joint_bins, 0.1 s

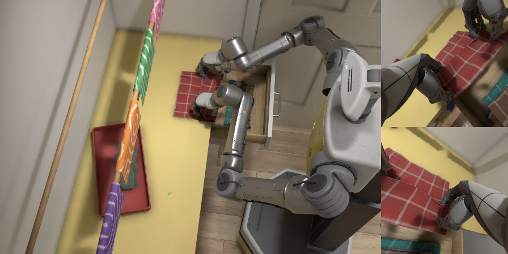R joints 15 58 -34 119 29 -72 56, 560 -362 786, -9 1 -100, 99 -10 -9, 41, tips 14 22 134, 25 79 135, 6 79 135, -11 79 131. L joints 46 0 -67 92 13 -93 71, 531 -179 788, -9 2 -100, -97 21 10, 41, tips 14 -22 134, 25 -79 135, 6 -79 135, -11 -79 131. Torso joints 701. Base. Camera 349 768 2441, 12 -46 -88, -97 -26 0

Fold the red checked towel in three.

126 127 129 128 126 131 128 98 128 128 128 128 128 128 128 128 128 128 128 128 128 128 127 127 125 130 129 98 128 128 128 128 128 128 128 128 128 128 128 128 128 128 128 128
